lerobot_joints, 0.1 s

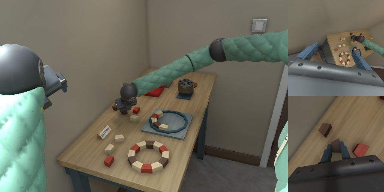R joints 69 43 -93 84 -144 69 94, 937 -352 848, 49 -35 -80, -58 -81 0, 27. L joints 38 43 -11 128 -113 90 32, 711 256 1270, 57 -49 -66, -39 -87 31, 110. Torso joints 790. Base. Camera 227 547 1539, 47 -75 -47, -86 -51 -5
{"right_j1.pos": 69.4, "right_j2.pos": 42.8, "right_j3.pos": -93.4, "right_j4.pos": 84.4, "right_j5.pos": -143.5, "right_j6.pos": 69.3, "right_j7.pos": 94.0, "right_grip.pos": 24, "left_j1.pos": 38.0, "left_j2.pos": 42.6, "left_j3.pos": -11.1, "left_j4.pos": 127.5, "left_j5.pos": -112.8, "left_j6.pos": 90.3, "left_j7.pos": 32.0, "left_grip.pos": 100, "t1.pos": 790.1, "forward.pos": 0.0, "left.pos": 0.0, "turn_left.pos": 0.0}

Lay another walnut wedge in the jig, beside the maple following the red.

{"right_j1.pos": 69.6, "right_j2.pos": 42.8, "right_j3.pos": -93.4, "right_j4.pos": 84.5, "right_j5.pos": -143.4, "right_j6.pos": 69.4, "right_j7.pos": 93.8, "right_grip.pos": 15, "left_j1.pos": 38.0, "left_j2.pos": 42.6, "left_j3.pos": -11.2, "left_j4.pos": 127.5, "left_j5.pos": -112.8, "left_j6.pos": 90.3, "left_j7.pos": 32.0, "left_grip.pos": 100, "t1.pos": 790.1, "forward.pos": 0.0, "left.pos": 0.0, "turn_left.pos": 0.0}
